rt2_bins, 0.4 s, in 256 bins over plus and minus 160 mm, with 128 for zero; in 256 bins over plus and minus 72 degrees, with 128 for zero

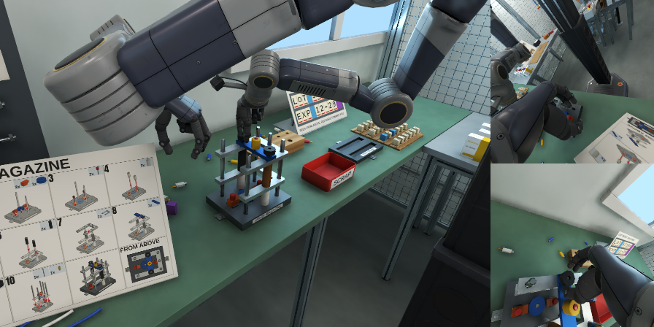R 473 -18 201, 0 1 -100, 83 -56 -1, 37, tips 14 20 124, 23 72 125, 6 72 125, -10 40 66, -21 40 59. L 398 237 270, 0 0 -100, 75 66 0, 39, tips 15 -20 124, 24 -74 125, 6 -74 125, -10 -40 66, -22 -39 60. Base. Camera -118 569 608, 60 -61 -52, -69 -72 5

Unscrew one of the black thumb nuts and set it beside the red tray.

0 128 128 129 127 128 93 183 128 133 127 128 126 127 128 126 127 128 128 127 129 128 127 128 128 128 128 128 128 150 128 128 128 128 128 128 128 128 128 128 128 128 128 128 128 128 128 128
